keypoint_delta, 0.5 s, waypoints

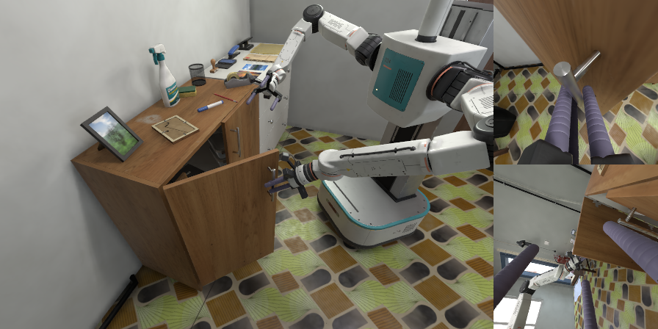R 40 475 989, -37 7 -93, -84 40 36, 116. L 58 656 626, -79 58 20, 24 0 97, 21. Camera 1328, -3 65 76, 100 5 0

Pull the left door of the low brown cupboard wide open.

R500500500499500499499500499 L521503383495494494498494503
